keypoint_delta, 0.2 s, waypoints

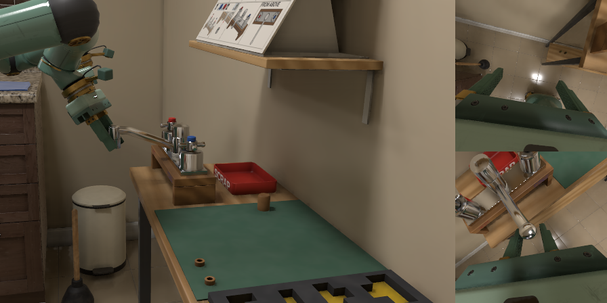R -242 283 1114, 57 82 -7, -13 1 -99, 35. L -355 266 1438, 33 94 10, 29 0 -96, 110. Base. Camera 385, 1 25 97, 100 -4 0

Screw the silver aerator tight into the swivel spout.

R511500532500500430453499448 L500500500 B500500500
